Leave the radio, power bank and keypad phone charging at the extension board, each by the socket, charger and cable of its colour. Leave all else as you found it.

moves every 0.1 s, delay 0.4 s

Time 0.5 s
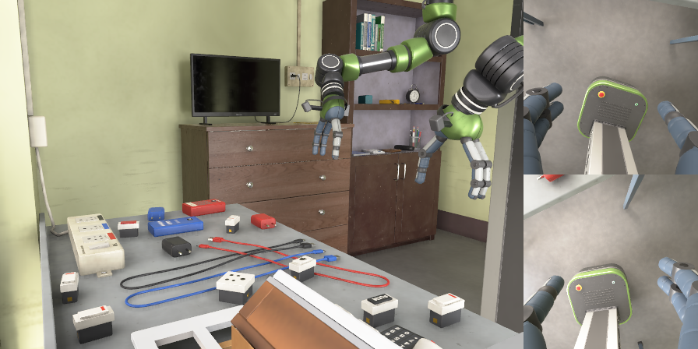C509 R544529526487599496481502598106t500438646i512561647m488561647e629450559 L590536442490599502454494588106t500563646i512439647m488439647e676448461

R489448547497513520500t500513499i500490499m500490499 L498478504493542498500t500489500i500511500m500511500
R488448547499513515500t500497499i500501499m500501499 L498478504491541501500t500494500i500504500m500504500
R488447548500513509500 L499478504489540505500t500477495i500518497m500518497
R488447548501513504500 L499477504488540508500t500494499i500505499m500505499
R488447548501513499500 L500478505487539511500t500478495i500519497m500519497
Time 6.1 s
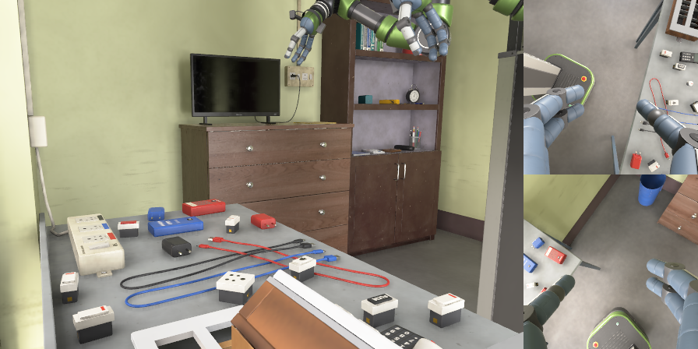C509 R525459590453587514538506592082t500450645i512549646m488549646e625450562 L579472453522593471421500439059t500539646i512462646m488462646e657450455

B552463481
B553461480
B553461480
B552463481
B549465482
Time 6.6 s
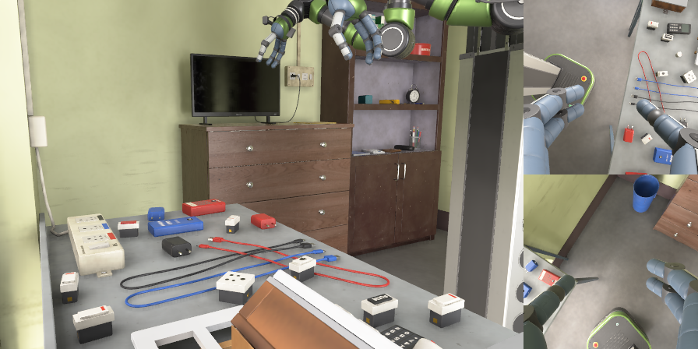C509 R504460606454587516543506590082t500450645i512549646m488549646e604450573 L551473467521593470418500443059t500539646i512462646m488462646e630450464

B545468483
B539472485
B532477488
B525482491
B516488494
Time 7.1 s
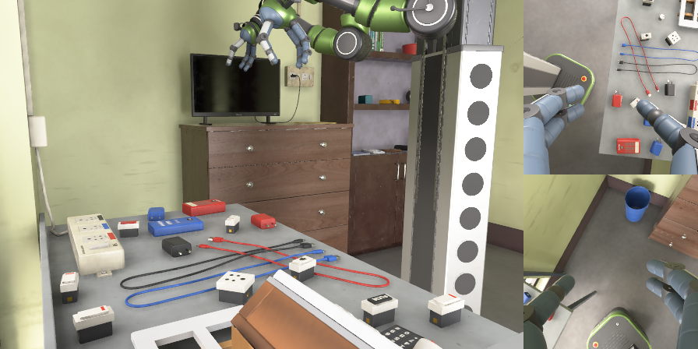C509 R476460633456588520550506587082t500450645i512549646m488549646e575450589 L512473490519593468413500450059t500539646i512462646m488462646e593450479

B507495497
L503499498
hold
hold
hold
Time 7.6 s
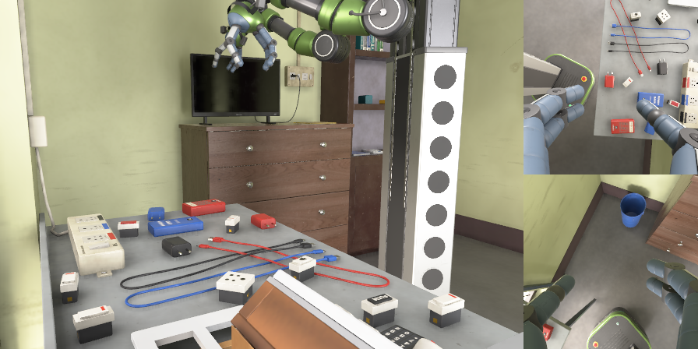C509 R465460646457588521553506585082t500450645i512549646m488549646e560450600 L495473502518593467412500453059t500539646i512462646m488462646e574450489

hold
hold
hold
hold
hold
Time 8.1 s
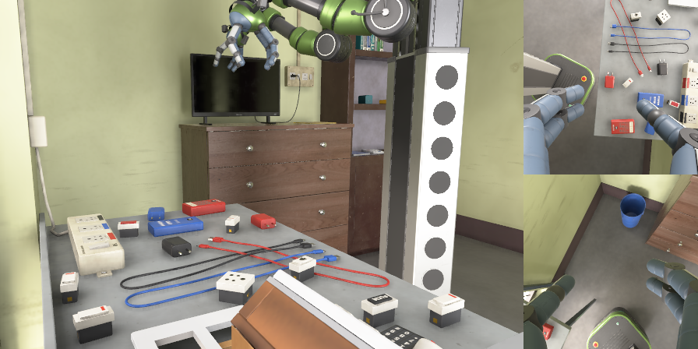C509 R466460645456587521553506585082t500450645i512549646m488549646e560450600 L496472501517593467412500453059t500539646i512462646m488462646e573450489

hold
hold
hold
hold
R501503500e500503500 L501503500e500503500
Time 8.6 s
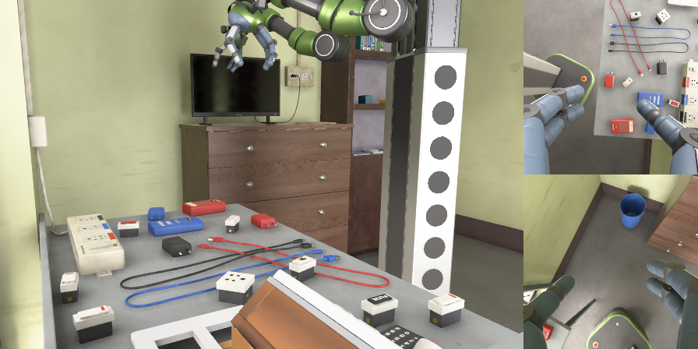C509 R465460645456587521553506585082t500450645i512549646m488549646e560450600 L495472501517593467412500453059t500539646i512462646m488462646e573450489

R502507499e500508500 L502507499e500508500
R502513499e500514500 L502513499e500514500
R502517499e500520500 L502518499e500520500
R501523499e500524500 L501524499e500524500
R501528500e501526499 L501529500e500526500
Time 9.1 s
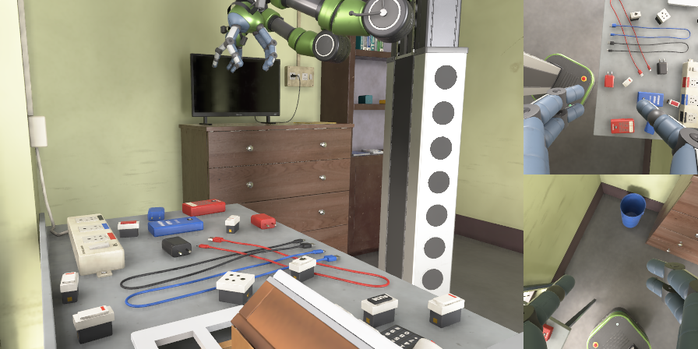C509 R465461646456587521553506585082t500450645i512549646m488549646e560450600 L495473502517593467412500453059t500539646i512462646m488462646e573450489

R501531500e502526499 L501531500e501526499
R501529500e501526499 L501529500e501526499
R501528499e501526499 L501528499e501526500
R502526499e500526500 L501527499e500526500
R502525499e500526500 L501525499e500526500
